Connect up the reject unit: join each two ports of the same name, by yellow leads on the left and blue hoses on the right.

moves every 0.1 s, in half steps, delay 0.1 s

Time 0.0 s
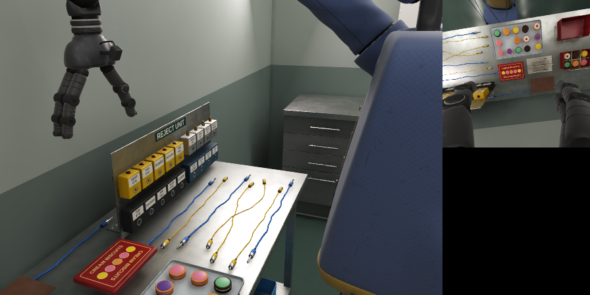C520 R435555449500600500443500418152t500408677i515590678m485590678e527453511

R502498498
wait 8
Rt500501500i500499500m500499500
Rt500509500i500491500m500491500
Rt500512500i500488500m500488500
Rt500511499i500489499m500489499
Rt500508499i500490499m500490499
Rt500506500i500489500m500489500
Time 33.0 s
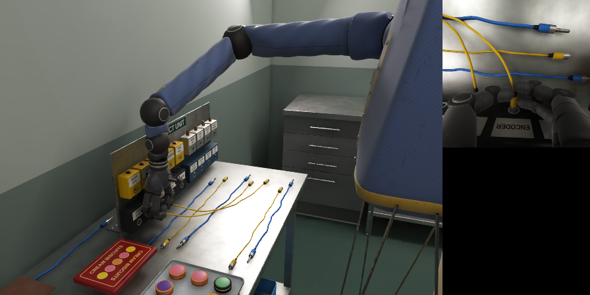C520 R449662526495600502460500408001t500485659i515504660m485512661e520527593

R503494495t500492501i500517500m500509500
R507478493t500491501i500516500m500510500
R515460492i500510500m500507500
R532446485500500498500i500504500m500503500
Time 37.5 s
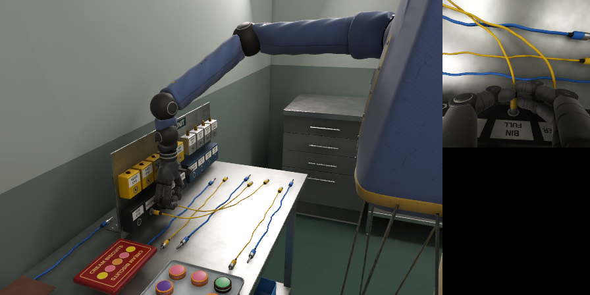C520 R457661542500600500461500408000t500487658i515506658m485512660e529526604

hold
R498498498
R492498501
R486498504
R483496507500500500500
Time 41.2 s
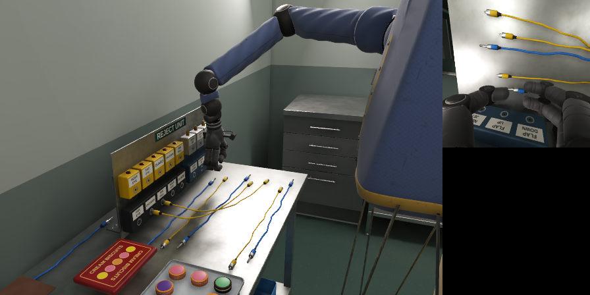C520 R498652603508598518462520410024t500476658i515522660m485523660e569511637

R501550496
R503528495
R502512498
hold
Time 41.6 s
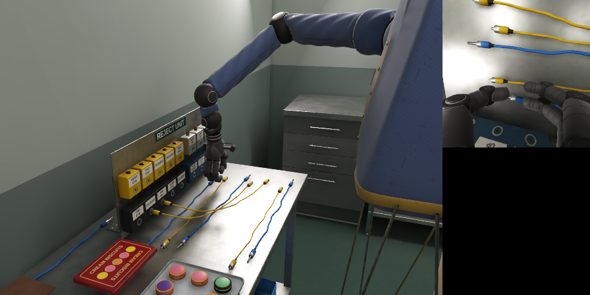C520 R498662603508598519462521410024t500476658i515522660m485523660e566518635

R502500498
hold
hold
R503518495
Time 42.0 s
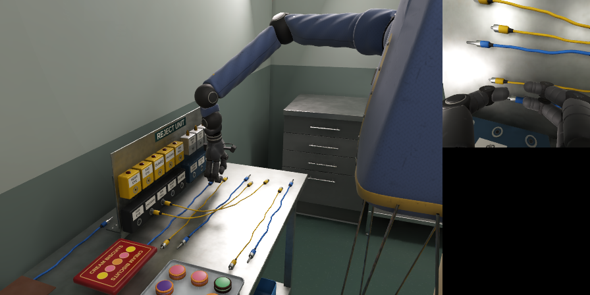C520 R498662603508598519462521410024t500476658i515522660m485523660e566518635

R506538497
R506542497
R504532497e493520495
R515520492
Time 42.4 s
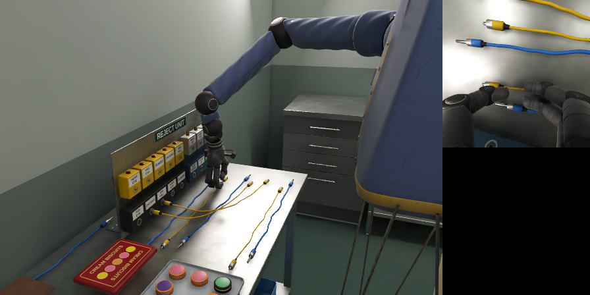C520 R499670603508598519462521410024t500476658i515522660m485523660e565523635

R524506486
R534502483
R534494485
R519478491500502500500m500500501
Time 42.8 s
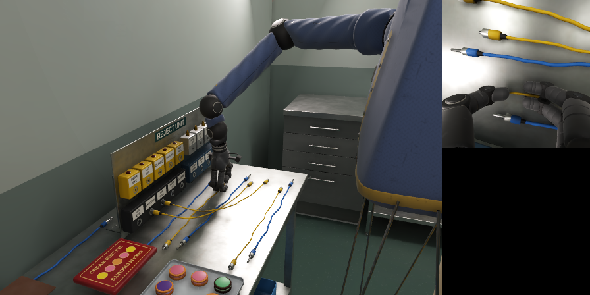C520 R504672601508598519462521410023t500476658i515522660m485522660e567524636

R502458498496508503500
R496448499489524506500e542478524
R498448502481542511500
R503462504483556511500
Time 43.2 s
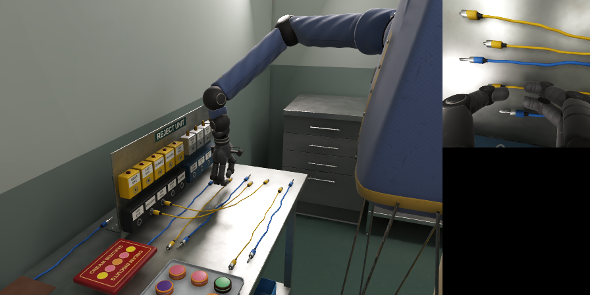C520 R505664601507599513450514414024t500476658i515522660m485523660e573521639

R503476508489564508500e548508521
R501492508495566505500e528514512
R501498508499566504500e526518510
R503502506501564504500e524518509
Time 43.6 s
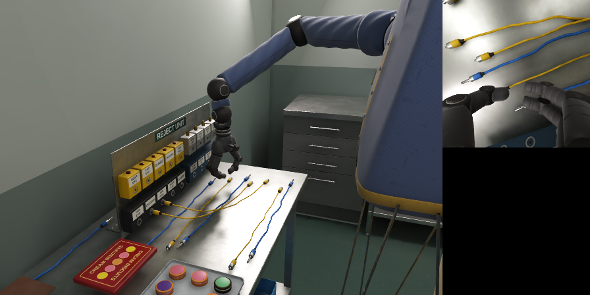C520 R505660603504600503416505446024t500476658i515522660m485523660e583521644

R505502507501566504500
R505502509501566504500
R505502509501566504500e524518509
R501500508503566504500e519512507
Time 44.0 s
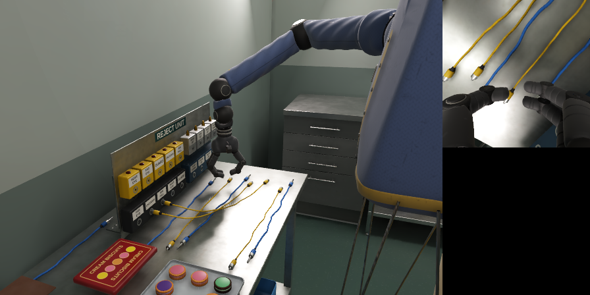C520 R506661605503600502400503492024t500476658i515522660m485522660e588525645

R503500508503562504500e517514506
R501498506502548502500
R502500502502532502500
R502498498502520502500
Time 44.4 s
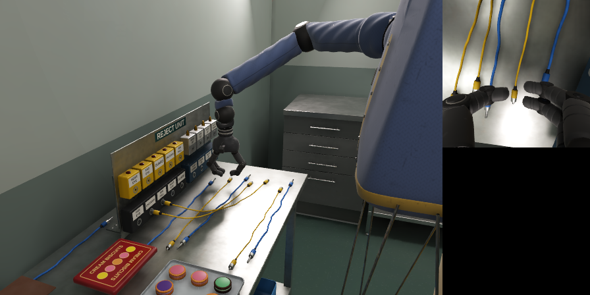C520 R506662607501600502405501532024t500476658i515522660m485522660e591527646

R504498497500508500500
R502498498500502500500
hold
hold
R504514501500498500500
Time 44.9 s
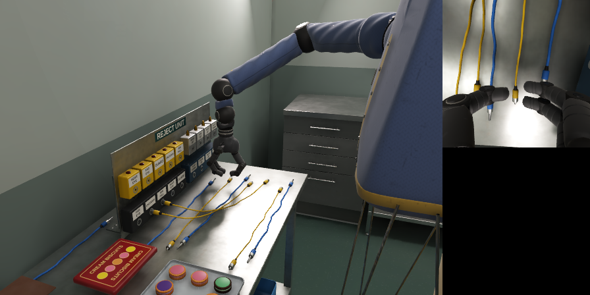C520 R506662607501600502408500538024t500476658i515522660m485522660e592528647

R505532505500496500500
R505538505500496500500
R504534501e491516495
R504528499
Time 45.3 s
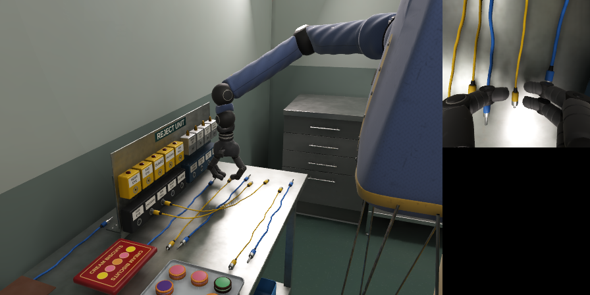C520 R507668608501600502407501536024t500476658i515522660m485522660e592531646

R500522498
R502512498
hold
R504502497
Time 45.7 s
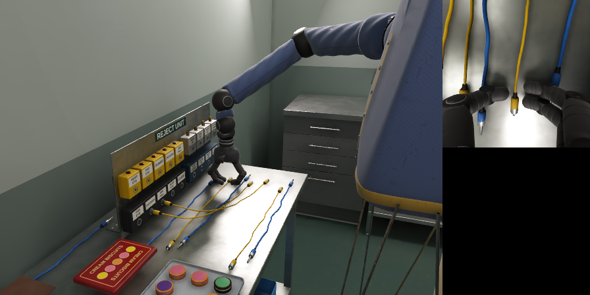C520 R507673608501600502407500536023t500476658i515522659m485522660e591533646

hold
Rt500504500i500497501m500496500
Rt500505500i500496501m500495500
hold
